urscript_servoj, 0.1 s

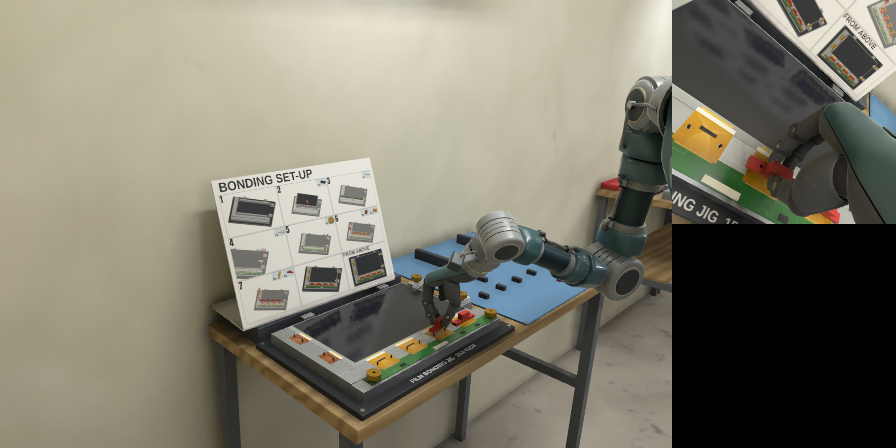R joints 0 9 -19 118 -26 -101 62, 433 -173 61, -1 0 -100, 63 -77 -1, 7, tips 15 36 124, 23 57 125, 6 59 125, -10 43 56, -22 42 51. Torso joints 784. Base. Camera 693 796 565, -5 -95 -30, -100 5 1
servoj([-0.0004, 0.1617, -0.3237, 2.0568, -0.4554, -1.7544, 1.0844])
rq_move(237)
set_thumb([0.015, 0.036, 0.124])
set_index([0.023, 0.057, 0.125])
set_middle([0.006, 0.059, 0.125])
set_ring([-0.010, 0.043, 0.056])
set_little([-0.022, 0.042, 0.051])
set_torso([0.784])
set_base([0.000, 0.000, 0.0000])

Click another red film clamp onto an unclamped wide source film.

servoj([-0.0009, 0.1590, -0.3267, 2.0527, -0.4661, -1.7540, 1.0928])
rq_move(255)
set_thumb([0.017, 0.053, 0.118])
set_index([0.021, 0.047, 0.121])
set_middle([0.005, 0.050, 0.121])
set_ring([-0.010, 0.043, 0.055])
set_base([0.000, 0.000, -0.0002])
